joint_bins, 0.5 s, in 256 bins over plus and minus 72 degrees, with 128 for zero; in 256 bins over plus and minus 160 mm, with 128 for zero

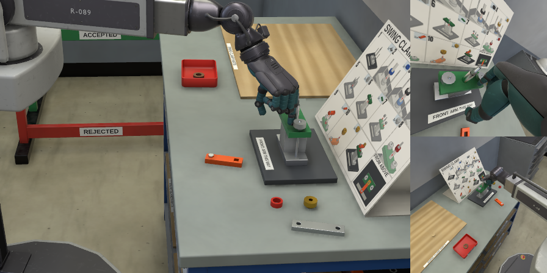R joints 5 89 49 -19 -57 33, 677 -98 981, 0 0 -100, 84 -54 0, 35, tips 15 8 122, 15 79 123, 6 36 86, -8 31 78, -18 32 70. Torso joints 686. Camera 589 -1377 1661, -5 86 -50, 100 7 3

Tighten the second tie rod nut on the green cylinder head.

126 128 147 126 127 131 107 128 128 128 128 133 127 128 128 128 128 128 128 128 128 128 128
